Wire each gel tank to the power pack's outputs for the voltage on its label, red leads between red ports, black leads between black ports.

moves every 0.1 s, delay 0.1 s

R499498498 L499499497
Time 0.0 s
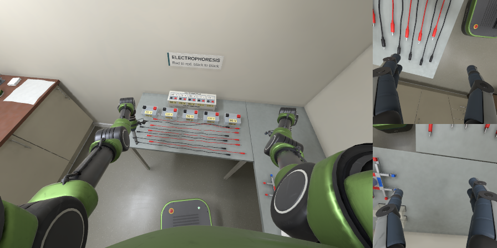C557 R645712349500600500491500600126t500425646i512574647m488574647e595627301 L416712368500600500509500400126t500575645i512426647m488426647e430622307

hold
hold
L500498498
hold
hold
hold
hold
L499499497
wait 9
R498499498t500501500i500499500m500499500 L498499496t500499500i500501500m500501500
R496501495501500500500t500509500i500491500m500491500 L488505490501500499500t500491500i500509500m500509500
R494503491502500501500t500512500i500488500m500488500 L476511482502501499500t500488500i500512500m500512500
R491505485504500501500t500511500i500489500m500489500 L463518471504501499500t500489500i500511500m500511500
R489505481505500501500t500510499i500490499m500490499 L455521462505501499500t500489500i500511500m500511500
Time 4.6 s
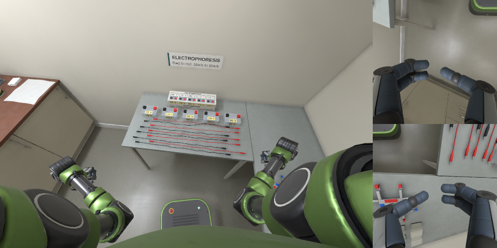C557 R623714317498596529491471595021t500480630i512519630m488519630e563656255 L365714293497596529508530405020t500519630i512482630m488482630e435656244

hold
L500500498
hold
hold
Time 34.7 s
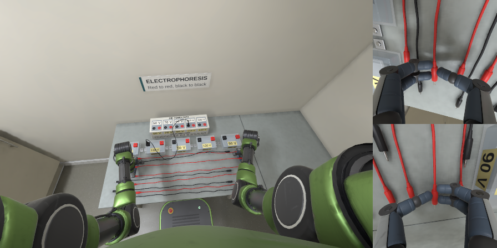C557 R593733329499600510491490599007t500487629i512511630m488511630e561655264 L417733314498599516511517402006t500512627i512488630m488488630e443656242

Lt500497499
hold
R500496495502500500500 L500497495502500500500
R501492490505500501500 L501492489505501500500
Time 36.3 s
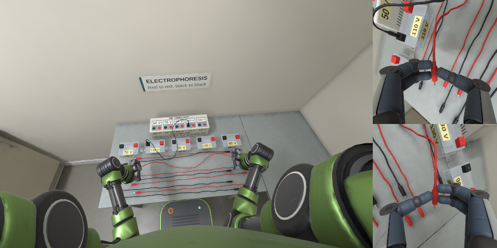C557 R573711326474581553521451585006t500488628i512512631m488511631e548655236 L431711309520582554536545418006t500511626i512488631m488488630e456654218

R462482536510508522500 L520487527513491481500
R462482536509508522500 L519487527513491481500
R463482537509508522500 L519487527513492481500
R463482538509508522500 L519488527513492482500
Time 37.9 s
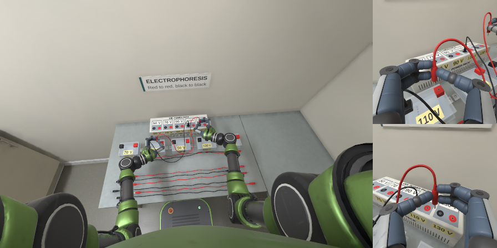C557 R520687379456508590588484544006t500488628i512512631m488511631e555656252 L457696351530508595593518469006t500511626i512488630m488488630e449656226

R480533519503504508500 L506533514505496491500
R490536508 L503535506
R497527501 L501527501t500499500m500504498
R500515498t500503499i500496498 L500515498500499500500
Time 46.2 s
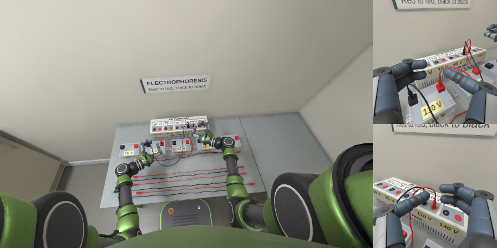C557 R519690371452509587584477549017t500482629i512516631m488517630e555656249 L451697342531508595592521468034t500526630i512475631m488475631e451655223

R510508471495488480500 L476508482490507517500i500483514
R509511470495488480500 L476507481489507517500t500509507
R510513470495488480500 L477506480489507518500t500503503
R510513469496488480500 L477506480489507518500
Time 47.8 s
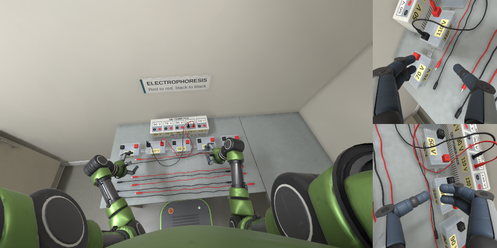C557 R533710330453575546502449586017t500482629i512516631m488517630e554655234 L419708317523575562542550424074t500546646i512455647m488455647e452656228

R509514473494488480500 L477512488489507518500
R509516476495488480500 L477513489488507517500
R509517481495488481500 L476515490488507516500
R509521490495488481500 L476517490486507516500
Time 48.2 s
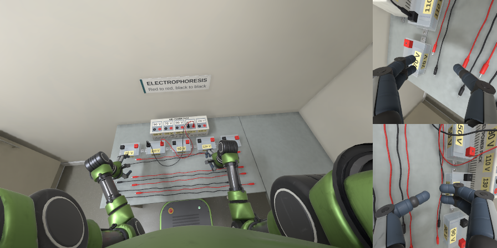C557 R536715321467587536479456587017t500482629i512516631m488517630e556655231 L411713312511586550525546415074t500546646i512455647m488455647e451656229

R508524498495488481500 L476520491486507515500
R505529507494490482500 L479525495484506512500
R503532511492492484500 L483528501484505509500
R500531513491495488500 L490528505485503505500
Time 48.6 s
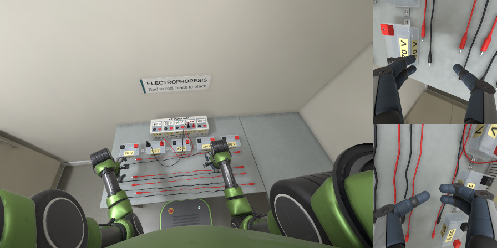C557 R539724321482595526459469586017t500482629i512516631m488517630e557656236 L402721310500594534511534407074t500546646i512455647m488455647e447656234

R500526511491497491500 L495525507488501502500
R500516507 L499516505492500500500
R500507502497500498500
hold
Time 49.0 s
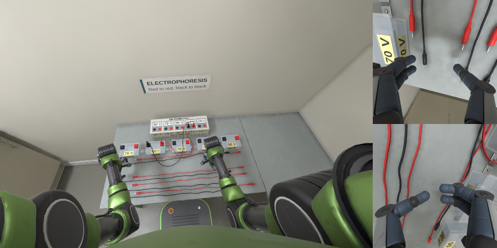C557 R539732324491598517453481586017t500482629i512516631m488517630e555656247 L401729311498598521509521403074t500546646i512455647m488455647e442656241

hold
hold
hold
hold
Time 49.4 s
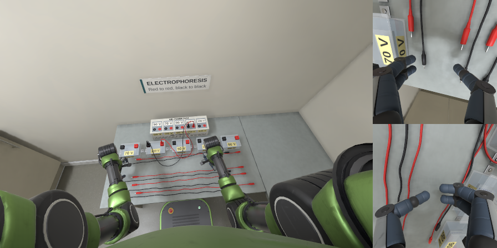C557 R539733324491598516454482587017t500482629i512516631m488517630e555656248 L400729311498598521509521403074t500546646i512455647m488455647e442656243

hold
hold
L499506504497500500500
L498512508493500500500
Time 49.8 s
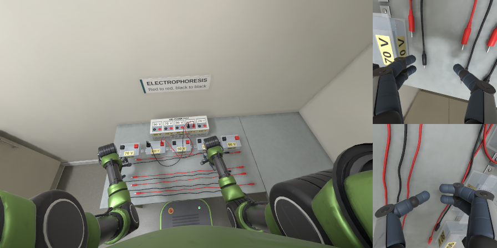C557 R539733324491598516454482587017t500482629i512516631m488517630e555656248 L401729311498598520509521403074t500546646i512455647m488455647e442656243

L497516510491500499500
L498514508491500499500
L499512504492500499500
L500510501493500500500
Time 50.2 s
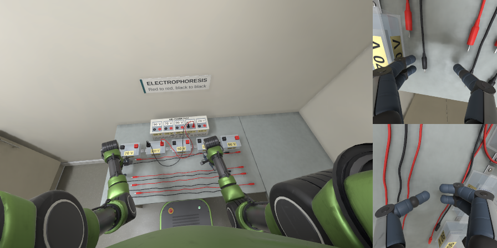C557 R539733324491598516454482587017t500482629i512516631m488517630e555656248 L400734314499599511509511401074t500546646i512455647m488455647e438655250

L500509500493500500500
L501508499494500500500t500498498i500503498m500502498
L500506500t500492500i500506500m500506500
Lt500498498i500503497m500503497
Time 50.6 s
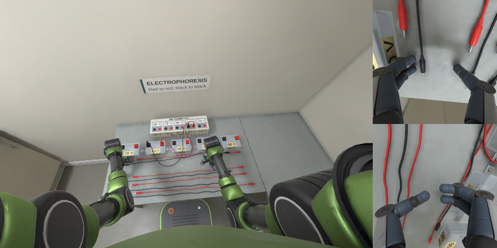C557 R539733324491598516454482587017t500482629i512516631m488517630e555656248 L400737314499600503509503400072t500545645i512456646m488456646e435654257

L500503500t500495500i500504500m500504500
L500503500t500487498i500509499m500510499
L500504499t500477495i500517498m500517498
L500505499t500474493i500518496m500518496
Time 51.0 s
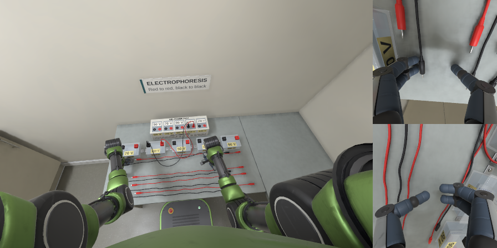C557 R539733324491598516454482587017t500482629i512516631m488517630e555656248 L399738315500600502509502400057t500538644i512463645m488463645e434653258

L500506499t500480493i500515496m500515496
L501505499t500487493i500511495m500511495
L501505498t500517499i500494493m500494493
L501505498t500502493i500484495m500484495
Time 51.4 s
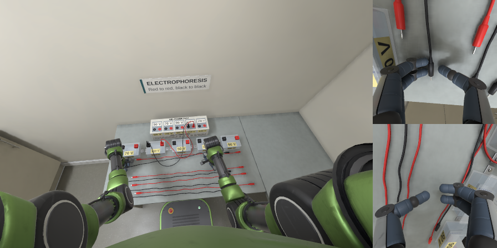C557 R539733324491598516454482587017t500482629i512516631m488517630e555656248 L399740315499600502509502400016t500514636i512481640m488481640e434653258

L500505498t500501494i500491492m500491492
L501505498i500500494m500500494
Li500507496m500507496
Li500509498m500509498
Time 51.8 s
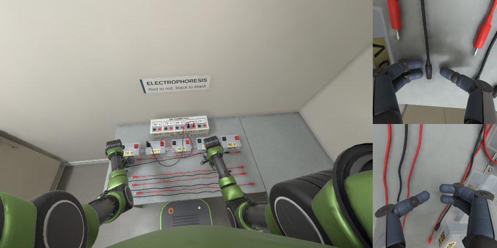C557 R539733324491598516454482587017t500482629i512516631m488517630e555656248 L400741314500600502509502400027t500517630i512472631m488472631e434653259

Lt500499499i500503499m500503499
Lt500494497i500503498m500503498
L500500499t500488492i500507496m500507496
Lt500482488i500513494m500513494
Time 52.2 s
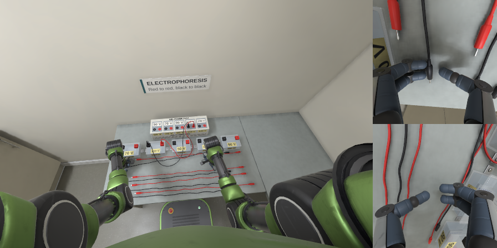C557 R539733324491598516454482587017t500482629i512516631m488517630e555656248 L400742314500600502509502400019t500514628i512478630m488478630e434653259

Lt500504503i500501502m500501502
Li500501503m500501503
Lt500504505i500499502m500499502
Lt500506502i500502501m500502501
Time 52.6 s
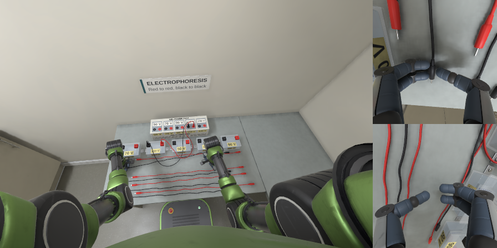C557 R539733324491598516454482587017t500482629i512516631m488517630e555656248 L400742314500600502509502400013t500513628i512483630m488483630e434653259

Lt500503501
hold
hold
hold
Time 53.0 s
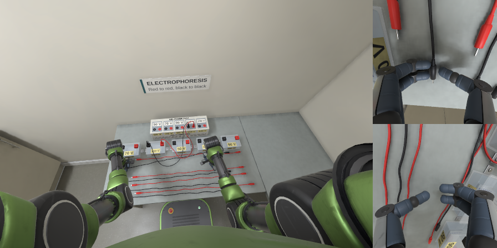C557 R539733324491598516454482587017t500482629i512516631m488517630e555656248 L400742314500600502509502400014t500515629i512484630m488484630e434653259

hold
Lt500501500
L501500500500499500500
L501500502500497500500
L502502503500496500500
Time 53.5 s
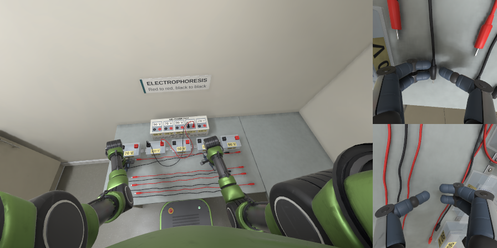C557 R539733324491598516454482587017t500482629i512516631m488517630e555656248 L400742314500600502509502400014t500516629i512485630m488485630e434653259

L501506503t500501501
L501508501
hold
Lt500498502i500505500m500505500
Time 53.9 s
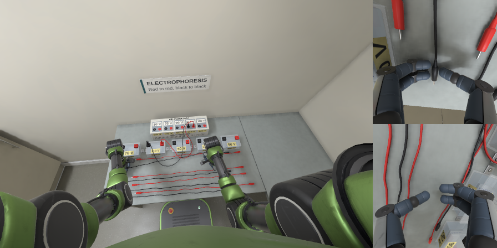C557 R539733324491598516454481587017t500482629i512516631m488517630e554656248 L400742316499600502513502401014t500515627i512485630m488485630e433652261

Lt500498502
Lt500498502
Lt500503503i500504501m500501501
Lt500502502i500500501m500500501
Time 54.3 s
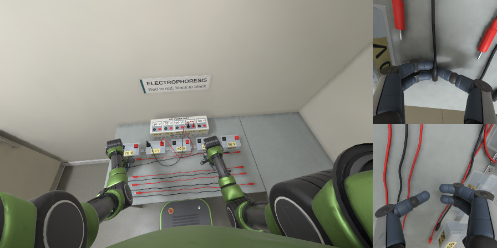C557 R539733324491598516454482587017t500482629i512516631m488517630e554656248 L399742316499600502513502401007t500513627i512489630m488488630e433652262

Lt500499500i500501499m500501499
Lt500497500i500502499m500502499
hold
L500503499t500498501
L501498498501500500500
L501493498
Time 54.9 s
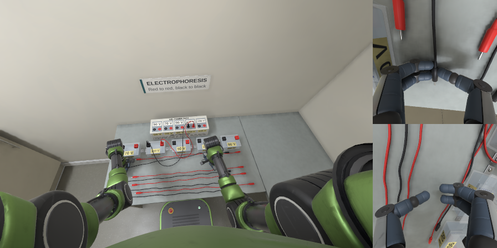C557 R539733324491598516454482587017t500482629i512516631m488517630e554656248 L400743316499600502513502401006t500513627i512489629m488489629e433652261

L501489498502500500500
L500485499t500497499i500503499m500504499
L500485499502500500500
L500488499
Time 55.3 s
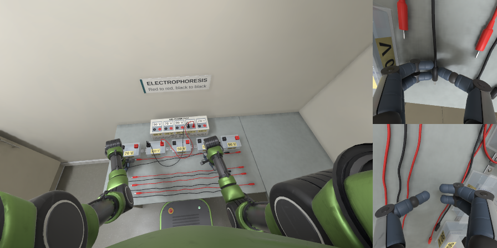C557 R539732324491598516454482587017t500482629i512516631m488517630e555656247 L400740315500600503513504401007t500513628i512489630m488489630e435653258

Lt500496498
Li500503499
hold
hold
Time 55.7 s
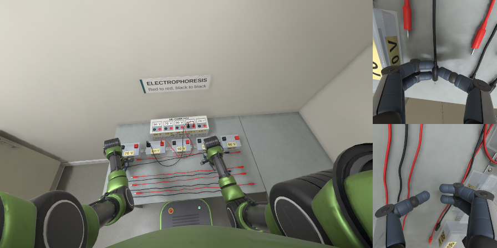C557 R539733324491598516454482587017t500482629i512516631m488517630e555656248 L400737315499600504513505401006t500513628i512490630m488490630e435654257

hold
L501493493504499501500
L502487487508498501500
L503481481511497502500
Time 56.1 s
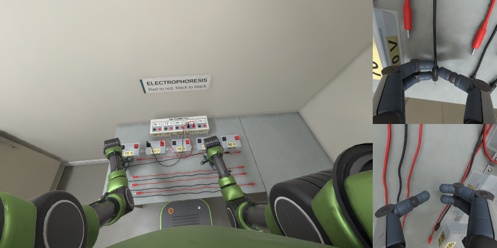C557 R539733324491598516454482587017t500482629i512516631m488517630e555656248 L400737315499600505513505401006t500513628i512490630m488490630e435654256

L503479478513496502500
L502479473513495502500
L500480467511495502500
L497484459507495501500
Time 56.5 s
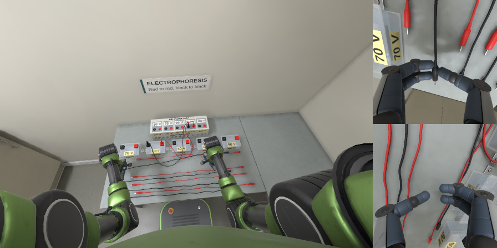C557 R539733324491598516454482587017t500482629i512516631m488517630e555656248 L400730309497598519517519403006t500513628i512490630m488490630e442656242

L494488452503495501500
L492493448500495500500
L491495446499495500500
L490496446498495500500
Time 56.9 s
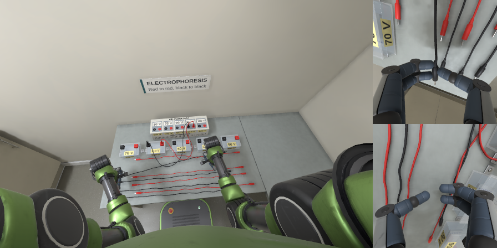C557 R539733324491598516454482587017t500482629i512516631m488517630e555656248 L399725294494597525522525406006t500513628i512490630m488490630e451656230

L489496447497495500500
L489497450496496500500
L488498453496496499500
L488499456496496499500
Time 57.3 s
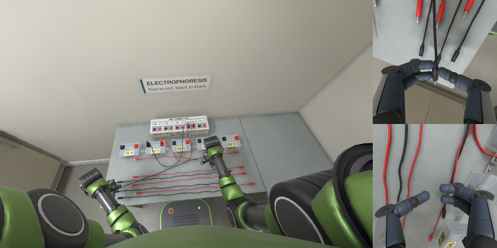C557 R539733324491598516454482587017t500482629i512516631m488517630e555656248 L395724277494597522528523407006t500513628i512490631m488490630e459655225

L487499459495496499500
L486499461495496499500
L486499461495497499500
L485499461495497499500
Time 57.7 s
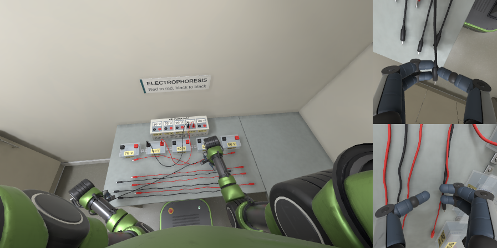C557 R539733324491598516454482587017t500482629i512516631m488517630e555656248 L391724262494598517532518407006t500513628i512490631m488490630e462654227

L486500462495497498500
L487500466495497499500
L490500471496497499500
L493499481
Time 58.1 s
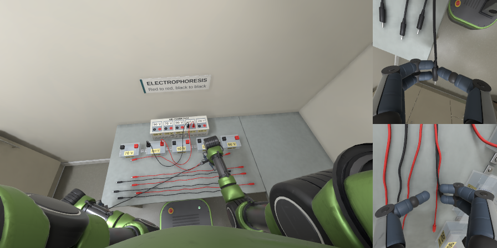C557 R539733324491598516454482587017t500482629i512516631m488517630e555656248 L386724250496599512536513407006t500513628i512490631m488490630e462655231

L497499490
hold
L501500499499500500500
L501500499
